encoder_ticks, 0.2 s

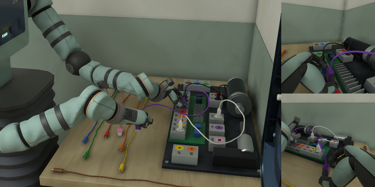R joints 16 14 -14 104 56 -71 56, 485 -76 931, 0 68 -74, 100 0 0, 5, tips 15 26 90, 15 50 92, 5 38 53. L joints 37 -2 -20 62 -18 -97 171, 606 170 892, 75 7 -66, 5 -100 -5, 5, tips 18 -26 91, 15 -50 93, 6 -37 53. Torso joints 330. Base. Camera 652 -1099 1484, -14 90 -40, 99 16 1
2235,2212,1890,3226,2686,1237,2683,5,15,26,90,15,50,92,5,38,53,2469,2025,1817,2750,1844,943,3999,5,18,-26,91,15,-50,93,6,-37,53,330,0,0,2048

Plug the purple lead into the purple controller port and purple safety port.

2235,2213,1890,3228,2686,1236,2684,0,17,45,80,19,33,80,5,38,53,2478,2026,1819,2748,1867,929,3989,8,18,-24,91,15,-53,93,6,-37,53,330,0,0,2048
